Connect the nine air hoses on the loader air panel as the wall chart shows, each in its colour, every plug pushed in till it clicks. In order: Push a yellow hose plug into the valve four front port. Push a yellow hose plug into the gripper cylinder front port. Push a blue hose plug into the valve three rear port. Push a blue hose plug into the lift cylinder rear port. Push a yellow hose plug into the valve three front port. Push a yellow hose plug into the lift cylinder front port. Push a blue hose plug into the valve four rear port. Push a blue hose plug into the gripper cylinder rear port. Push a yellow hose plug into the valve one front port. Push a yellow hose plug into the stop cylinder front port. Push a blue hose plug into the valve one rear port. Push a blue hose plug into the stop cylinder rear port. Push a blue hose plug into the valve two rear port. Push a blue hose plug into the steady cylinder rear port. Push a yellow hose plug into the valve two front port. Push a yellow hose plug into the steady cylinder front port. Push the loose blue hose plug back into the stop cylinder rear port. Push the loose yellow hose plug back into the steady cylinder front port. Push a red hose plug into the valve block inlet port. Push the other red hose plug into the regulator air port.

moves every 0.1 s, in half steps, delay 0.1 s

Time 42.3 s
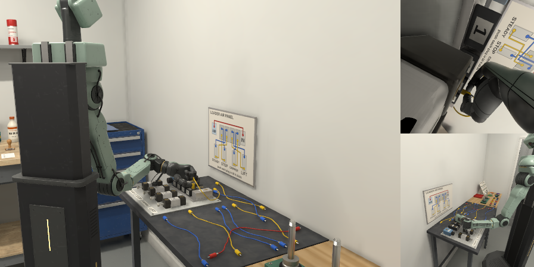C511 R496646692553526419583504556000t523543629i524568631m508554576r487552567e408627641

R500500500
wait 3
Rt502518490i504481488
Rt501508496i502491495
Rt500499500i500499500
Ri500501500
Rt500499500
Rt500499500i500501500
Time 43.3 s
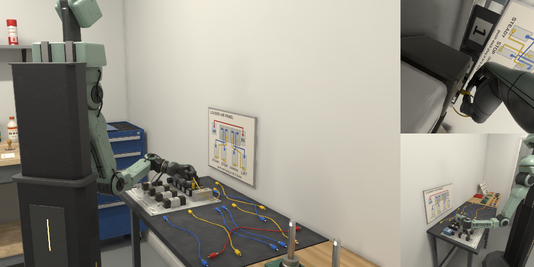C511 R496646692553526419583504556002t523541629i524570632m508554576r487552567e408627641

Rt500498500i500502500
Rt500494500i499507499m500499502r500499502
Rt500491500i499511499m500499506r500497507
Rt500494500i499508499m500498509r500497508
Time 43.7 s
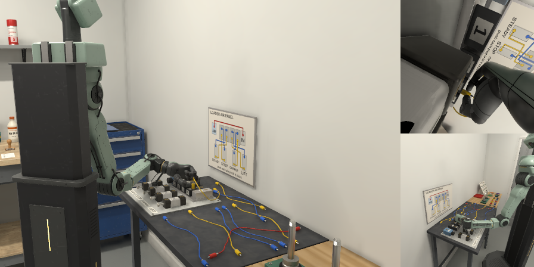C511 R496646692553526419583504556010t523536629i524576631m508553578r487551569e408627641

Rt500498500i500503500m500499509r500497508
Ri500499500m500500507r500499506
hold
Rm500500503r500500502
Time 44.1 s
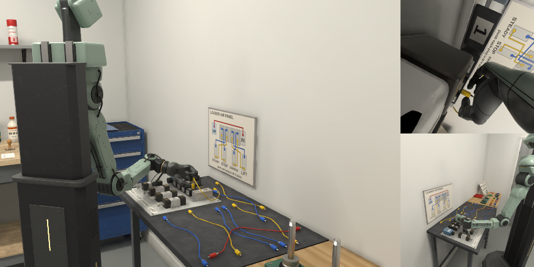C511 R496646692553526419583504556013t522534629i523579631m508553588r487548579e408627641

Rr500500501
R499500498r500500501
hold
R495494503498502501500
R490484512
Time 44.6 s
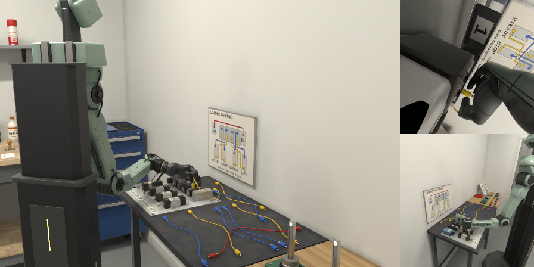C511 R496646692552526419583505555013t522534629i523579631m508552590r487548580e408626642

R490472516
R490458516
R496444513507500501500
R505432511515498503500
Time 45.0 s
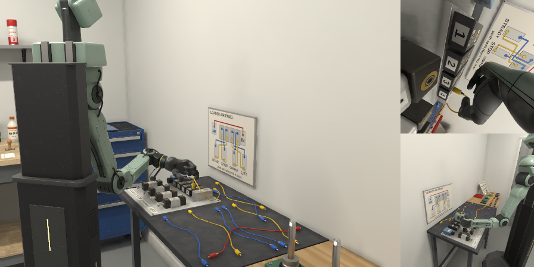C511 R494639695552526419583505555013t522534629i523579631m508552590r487548580e408626644

R519428511533496508500
R533428512555494510500
R548434514568492515500
R556440517576490517500
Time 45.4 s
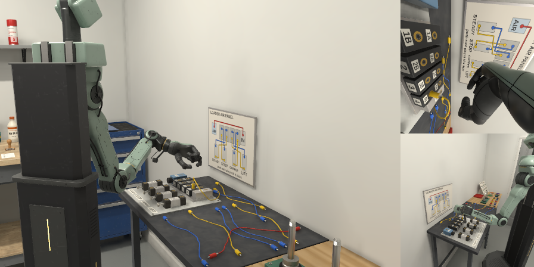C511 R501623699552560439581489558013t522534629i523579631m508552590r487548580e413625645

R556458518573488516500
R552480518565488518500
R547510517557490525500
R544540516550492533500
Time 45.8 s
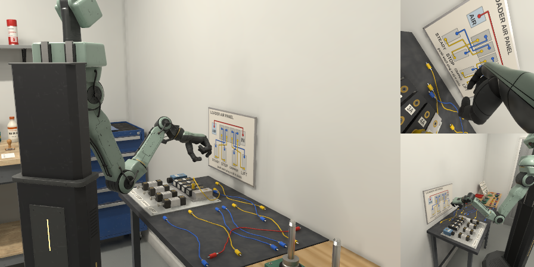C511 R512619705542589482580473554013t523534629i523579631m508552590r487548580e421624641

R543564514547492539500
R543576514547496543500
R540580513549500547500
R539582514549504552500
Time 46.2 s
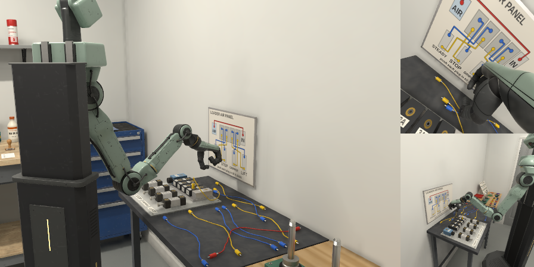C511 R519632710516598512585480549013t523534629i523579631m508552590r487548580e427623637

R535580511544506552500
R528578506535508543500
R518576504524508530500
R505570502513504516500
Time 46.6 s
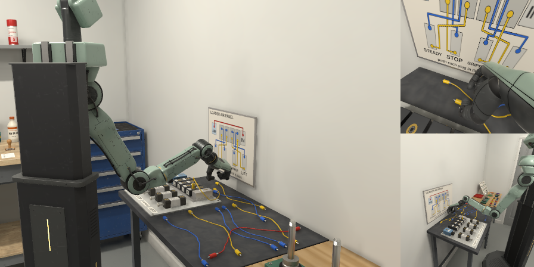C511 R525651714482589542591499542013t523534629i523579631m508552590r487548580e436621632

R500556500505502504500
R497542499
R499526498
hold
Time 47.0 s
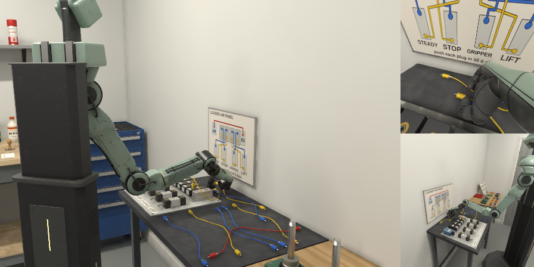C511 R525659714480587544591500541013t523534629i523579631m508552590r487548580e436622631

R500504500
hold
hold
R495502512t500501500i500499500
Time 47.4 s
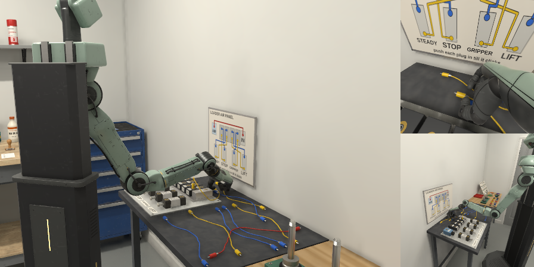C511 R525660714481588544591500541013t523534629i523579631m508552590r487548580e435622631

R489506523500498500500t500503499i500497499m500500498r500500499
R485514528500496500500t500501500i500499500m500501500r500501500
R485518528500496500500r500500501
R493518517m500500501r500500501
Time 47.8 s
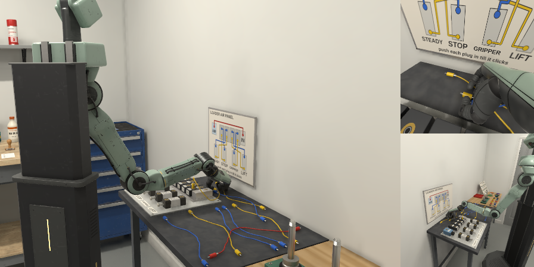C511 R523663719479588544590500543011t523535628i523577631m508553589r487549580e435621634

R498514505
R500508500
hold
hold
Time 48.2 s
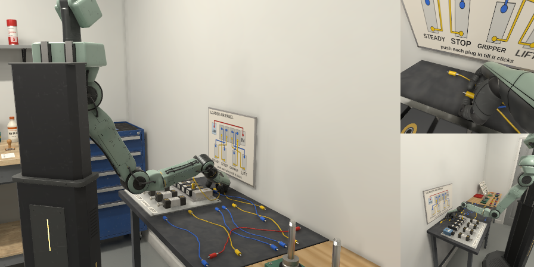C511 R523664720480588544590500543011t522535629i523577631m508552589r487548580e435621634

R498504501t500502500i500498500
Rt500505500i501495500
hold
Ri501495500
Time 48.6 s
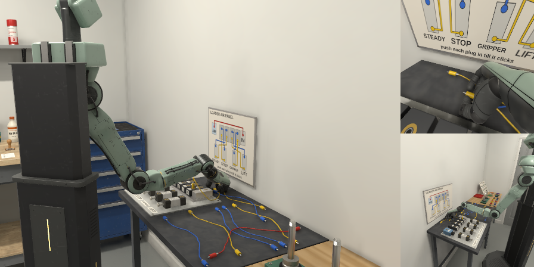C511 R523664720480588544590499543005t523539629i524574631m508552589r487548580e435621634

Ri500495500
Rt500496500i500495500
Ri500495500
Rt500502499i500497499
